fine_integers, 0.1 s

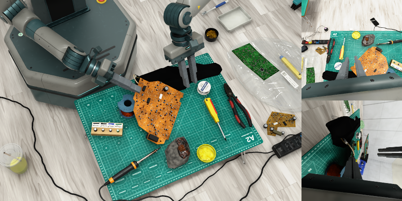R 470 65 357, 68 61 -40, 31 25 92, 2. L 593 209 469, 42 1 -91, 4 -100 0, 22. Base. Camera 1090 -295 1584, -40 27 -88, 53 85 2
47029,6547,35741,9695,21051,13853,156,59339,20870,46872,-30614,-543,-6715,2178,0,0,0

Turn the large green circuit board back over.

47040,6797,39601,9150,21453,13565,0,59320,20880,46902,-30607,-541,-6721,2178,-7,8,4
